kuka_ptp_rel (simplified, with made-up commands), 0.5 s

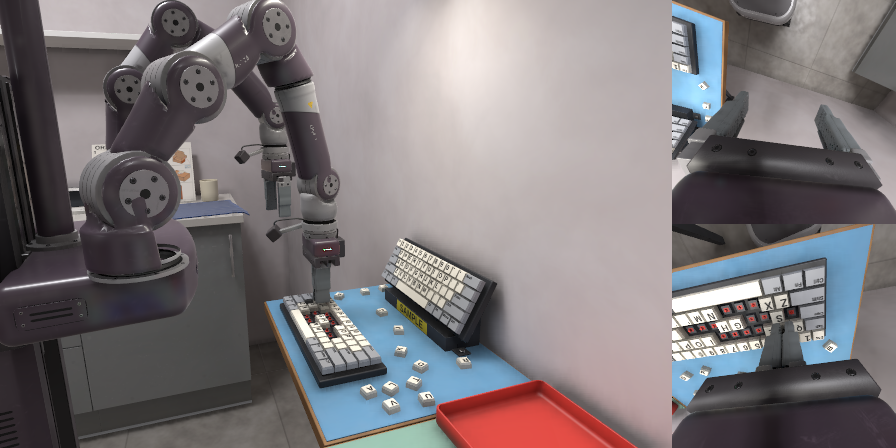R joints -17 33 10 121 0 17 24, 378 -93 45, -1 0 -100, 13 99 0, 6. L joints -2 7 18 114 0 41 2, 383 178 176, 0 0 -100, 0 100 0, 94. Torso joints 690. Base. Camera 67 -816 369, 42 88 -22, 90 -44 -2

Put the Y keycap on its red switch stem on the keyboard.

R: PTP_REL {A1 -1.39, A2 9.22, A3 -4.99, A4 -16.32, A5 0.28, A6 12.29, A7 1.60}
R: GRIP(23.7)
L: PTP_REL {A1 0.00, A2 0.16, A3 0.05, A4 -0.09, A5 0.00, A6 -0.09, A7 0.00}
